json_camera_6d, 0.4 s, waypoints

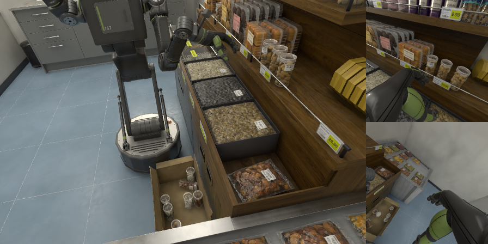R -295 -492 753, 8 75 66, 17 64 -75, 96, tips 15 -12 123, 21 106 124, 4 106 125, -13 107 122, -28 104 102. L 201 -285 895, 66 74 14, -56 61 -56, 68, tips 15 -5 124, 24 -88 125, 6 -88 125, -10 -40 66, -21 -39 59. Camera 1419, -8 -75 -66
{"right": {"position": [-0.295, -0.492, 0.753], "rotation": [0.982, -0.171, 0.078, 0.170, 0.638, -0.751], "gripper": 0.096, "thumb": [0.015, -0.012, 0.123], "index": [0.021, 0.106, 0.124], "middle": [0.004, 0.106, 0.125], "ring": [-0.013, 0.107, 0.122], "little": [-0.028, 0.104, 0.102]}, "left": {"position": [0.201, -0.285, 0.895], "rotation": [0.496, -0.295, -0.816, -0.561, 0.609, -0.561], "gripper": 0.068, "thumb": [0.015, -0.005, 0.124], "index": [0.024, -0.088, 0.125], "middle": [0.006, -0.088, 0.125], "ring": [-0.010, -0.040, 0.066], "little": [-0.021, -0.039, 0.059]}}

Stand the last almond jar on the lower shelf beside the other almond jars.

{"right": {"position": [-0.296, -0.492, 0.753], "rotation": [0.982, -0.171, 0.077, 0.170, 0.637, -0.752], "gripper": 0.096, "thumb": [0.015, -0.012, 0.123], "index": [0.021, 0.106, 0.124], "middle": [0.004, 0.106, 0.125], "ring": [-0.013, 0.107, 0.122], "little": [-0.028, 0.104, 0.102]}, "left": {"position": [0.135, -0.226, 0.842], "rotation": [0.400, 0.001, -0.917, -0.840, 0.402, -0.366], "gripper": 0.068, "thumb": [0.015, -0.005, 0.124], "index": [0.024, -0.088, 0.125], "middle": [0.006, -0.089, 0.125], "ring": [-0.010, -0.040, 0.066], "little": [-0.021, -0.039, 0.059]}}
